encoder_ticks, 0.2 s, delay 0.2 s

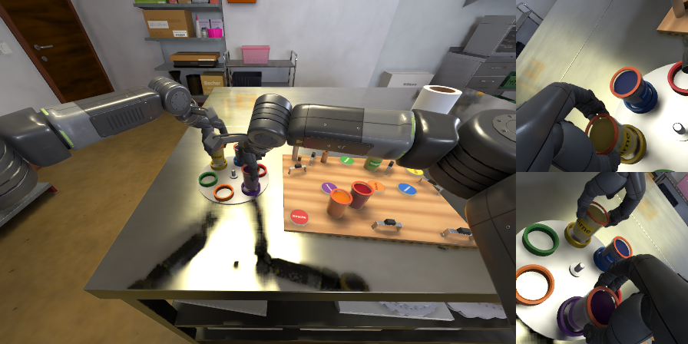R joints 115 18 -94 93 -109 70 -120, 569 23 83, 3 -3 -100, 94 33 1, 41, tips 16 19 124, 24 75 125, 6 76 125, -10 43 56, -22 42 51. L joints 116 30 -102 69 97 -54 9, 685 140 86, 2 2 -100, -87 50 -1, 42, tips 15 -19 124, 24 -76 125, 6 -76 125, -10 -42 56, -22 -42 51. Torso joints 176. Base. Head 0 30. Camera 174 1 416, 76 0 -65, 0 -100 0
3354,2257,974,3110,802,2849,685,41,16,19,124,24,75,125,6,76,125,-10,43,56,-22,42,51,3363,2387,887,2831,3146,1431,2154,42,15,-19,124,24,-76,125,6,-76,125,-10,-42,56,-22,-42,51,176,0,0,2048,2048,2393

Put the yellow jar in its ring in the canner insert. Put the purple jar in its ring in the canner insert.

3338,2257,964,3118,782,2839,700,27,17,39,120,23,64,123,6,64,122,-10,43,56,-21,41,52,3346,2394,882,2844,3128,1450,2166,27,17,-39,120,23,-65,123,6,-65,122,-10,-42,56,-21,-41,52,177,0,0,2048,2049,2392
